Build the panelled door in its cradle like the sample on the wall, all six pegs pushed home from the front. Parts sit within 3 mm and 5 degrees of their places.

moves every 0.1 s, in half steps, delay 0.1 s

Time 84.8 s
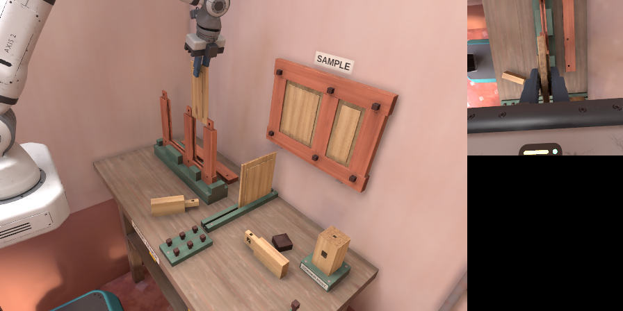C532 R475573486480595525578500562016e409497426

R500516500
hold
hold
hold
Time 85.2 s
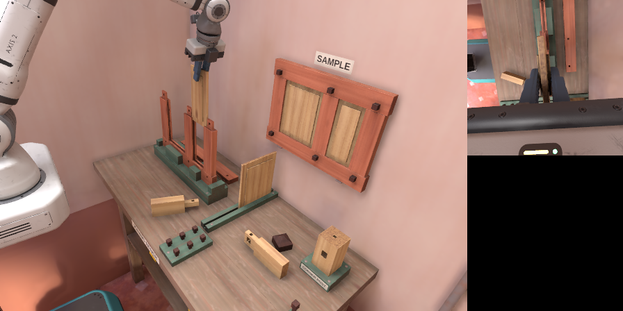C532 R475576486480595525578500562016e410497426

hold
hold
R500510500
R500522500
R500542500
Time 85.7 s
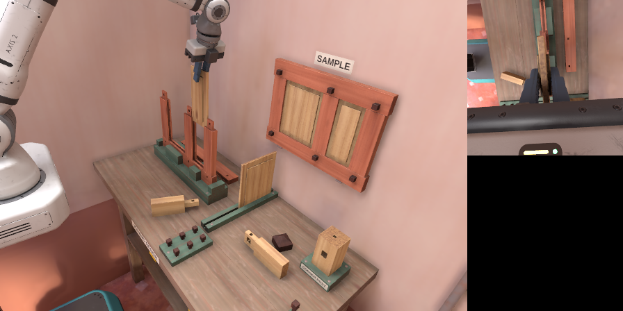C532 R475577486480595525578500562016e410497426

R500558500
R498574499
R499584498
R501586498
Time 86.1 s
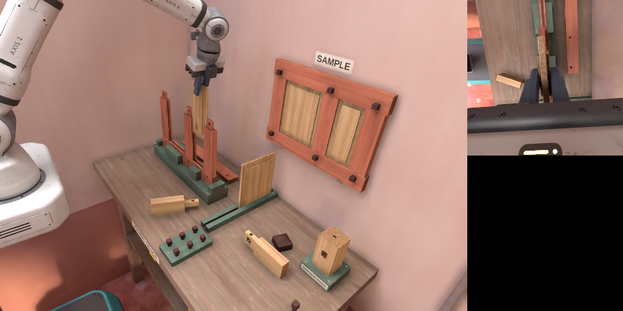C532 R475588486480595525578500562016e412499428

R501586498
R500584500
R500582500
R500568500
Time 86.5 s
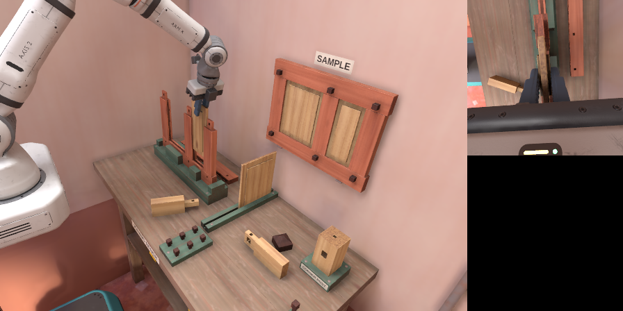C532 R475606486480595525578500562016e418504431

R499552498
R498534499
R500524500
R500518500
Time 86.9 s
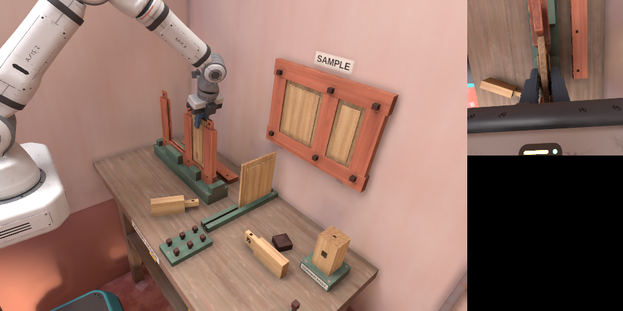C532 R475618486480595525578500562016e422508433

R500514500
R500506500
hold
R500504500
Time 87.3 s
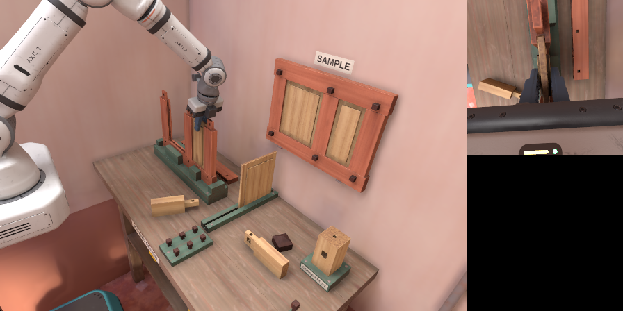C532 R475620486480595525578500562016e423509434

hold
R498506499498500499510
R500504500498500499508
hold
R499504502500500500500
R498498499500500500512
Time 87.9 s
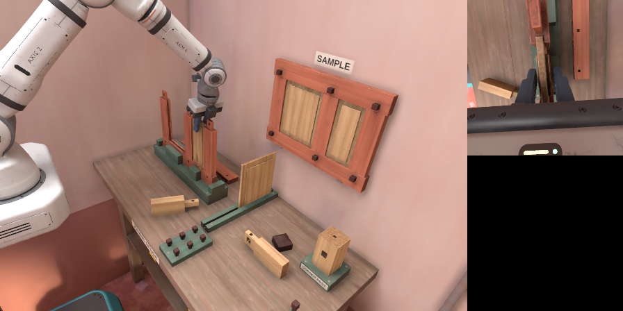C532 R475621486480595525578501562024e423509434

R498486499
R500470500
R502446501500502500500
R505426497500504500500
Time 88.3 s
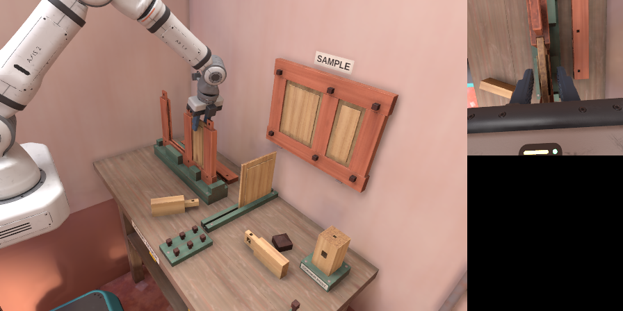C532 R475619486480595525578501562036e422508434

R517414490500518500500
R528410481500530500500
R537416477500538500500
R540424476502540501506
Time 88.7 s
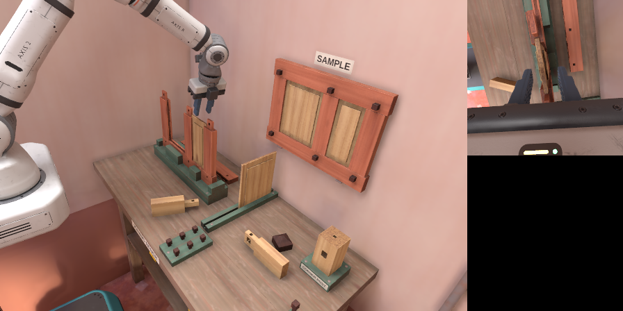C532 R478602484483595527585501553036e417503429

R542440476502542501500
R544452475501542498500
R548468476501540498500
R552478477501540498500
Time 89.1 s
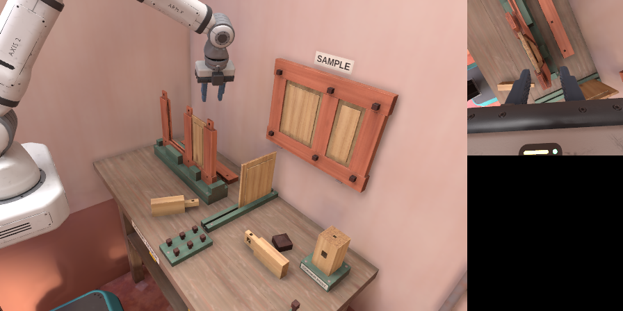C532 R486590480490595531596500530042e414499424

R554492476501540498500
R557500474501540496500
R557508474501540496500
R557516474502540499500
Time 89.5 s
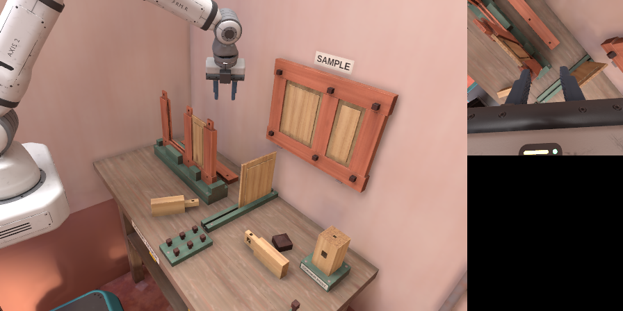C532 R498587474502594533600498498042e416500421

R557526474502540499500
R557534474502542499500
R553542473501542498500
R551550474501540498500
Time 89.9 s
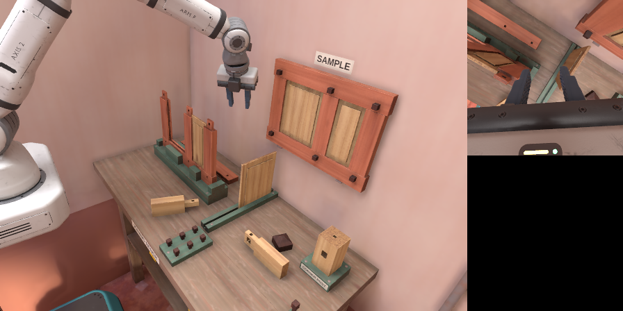C532 R510591469512594532595498469042e421503421

R550560476502540499500
R548570478502540499500
R543582479502540501500
R541588480502540501500
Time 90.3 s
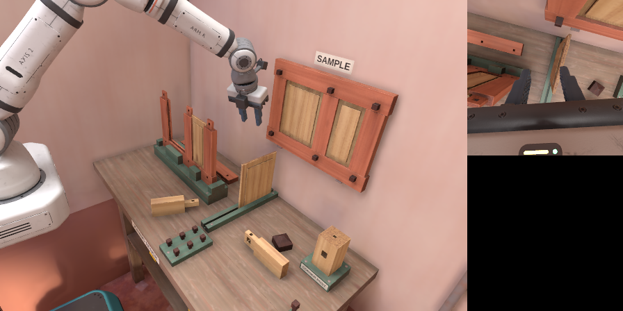C532 R520603464522593528583498444042e428508421

R534590482504536501500
R525584486504530499500
R515564492502520499500
R507540496500510500500
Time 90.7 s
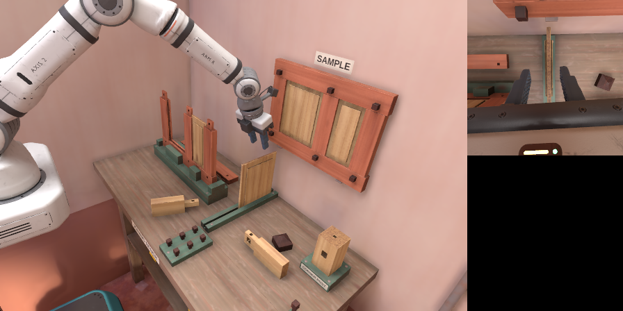C532 R527621461527593524566500425042e436517423

R502518499
hold
hold
hold
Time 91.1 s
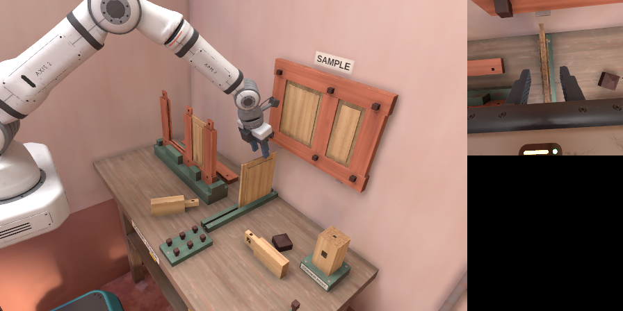C532 R528627460528593523562500422042e439520423

hold
R498506499502500501500
R498516499504500501500
R498534499503500503500
R498546501503500503500
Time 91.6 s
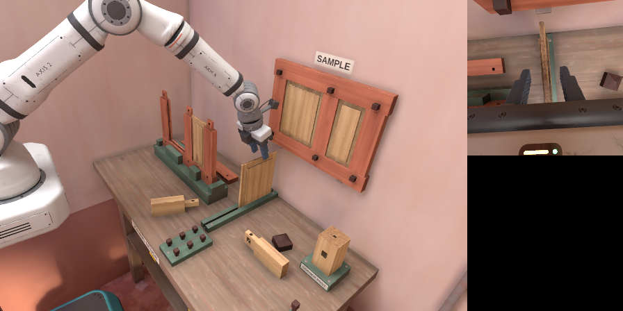C532 R528629460528593524562502422042e439520423

R498550501
R498546499
R498532499
R500522500
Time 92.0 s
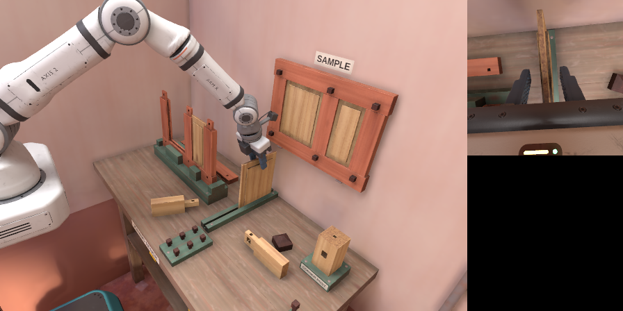C532 R527639460527593525562503422042e443525424

hold
hold
hold
R498500499500500500460
R500500500500500500460
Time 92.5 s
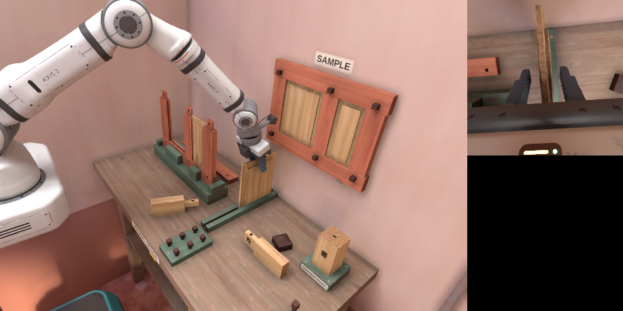C532 R528641460527593525562503422042e444527424

R500500500500500500460
R500500500500500500467
hold
hold
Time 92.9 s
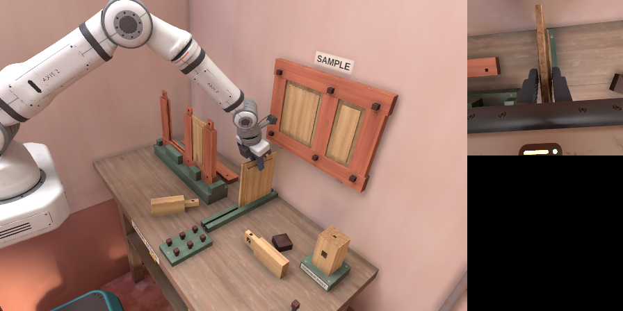C532 R528641460527593525562503422017e444527424

hold
hold
hold
hold
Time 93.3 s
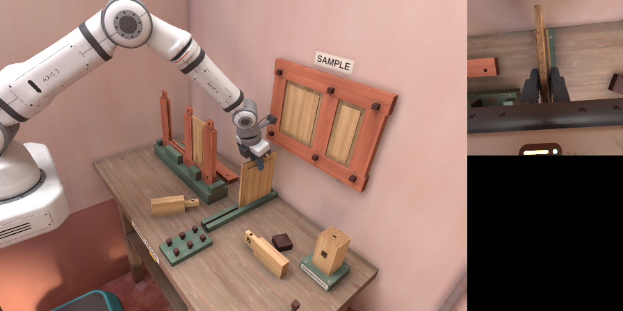C532 R528641460528593525562502422016e444527424

R498488501
R496474501
R488456499499498502500
R475446493494496500500
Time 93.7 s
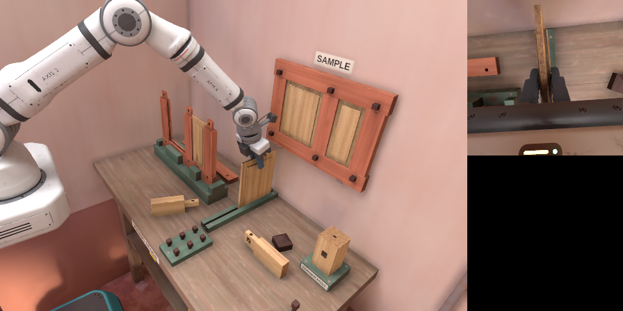C532 R527638460527593524562502422016e443526424

R454446485482492499500
R438448477472488496500
R426442475467484493500
R425436479467480491500
